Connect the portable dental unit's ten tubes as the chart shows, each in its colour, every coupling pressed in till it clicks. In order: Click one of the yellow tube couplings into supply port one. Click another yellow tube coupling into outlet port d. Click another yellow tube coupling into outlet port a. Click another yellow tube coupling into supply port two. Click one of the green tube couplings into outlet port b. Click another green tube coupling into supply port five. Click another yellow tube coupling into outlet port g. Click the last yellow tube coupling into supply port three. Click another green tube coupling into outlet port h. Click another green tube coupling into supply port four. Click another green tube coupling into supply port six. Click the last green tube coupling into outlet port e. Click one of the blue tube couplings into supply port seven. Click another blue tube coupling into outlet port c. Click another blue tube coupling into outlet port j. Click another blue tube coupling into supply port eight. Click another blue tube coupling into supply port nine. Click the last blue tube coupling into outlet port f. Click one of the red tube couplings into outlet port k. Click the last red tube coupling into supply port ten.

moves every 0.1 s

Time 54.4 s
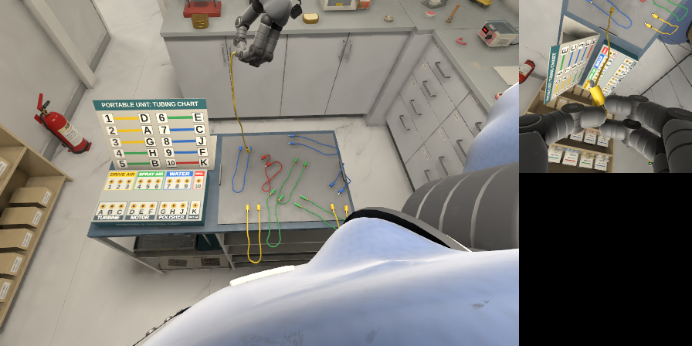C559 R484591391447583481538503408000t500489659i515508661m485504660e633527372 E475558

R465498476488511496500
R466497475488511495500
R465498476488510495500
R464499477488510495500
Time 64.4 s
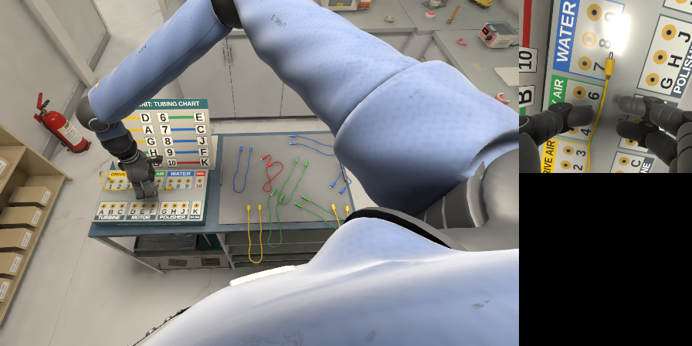C559 R398698360499600500519500402025t500476658i515523660m485523660e487556388 E475558

hold
R499500498
hold
R500500499
hold
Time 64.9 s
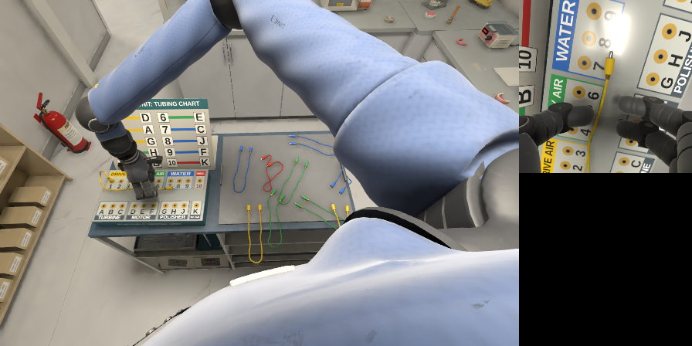C559 R398699360499600500518500402025t500476658i515523660m485523660e487557388 E475558

hold
hold
R506504499500501500500
R513509501500503500500
R517513502500504500500e512508505
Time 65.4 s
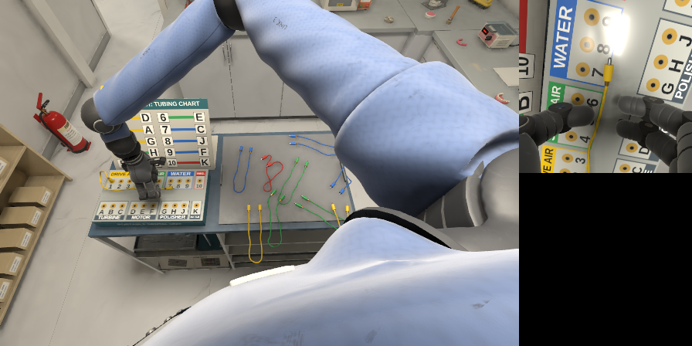C559 R401701360500600500516500401025t500476658i515523660m485523660e489558389 E475558

R516514502500504500500
R510513501
R503512499
R500508498
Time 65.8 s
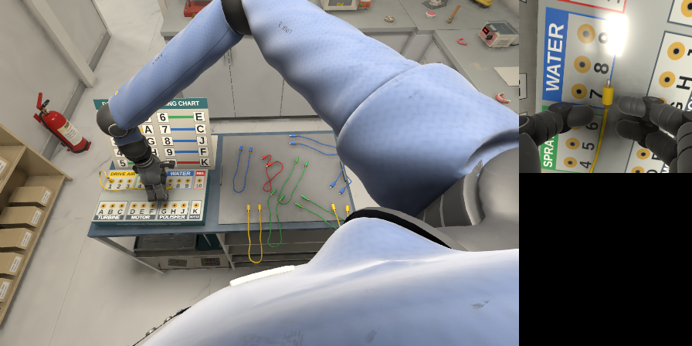C559 R405707361499600500513500401025t500476658i515523660m485523660e492561390 E475558

R499505498
hold
hold
hold
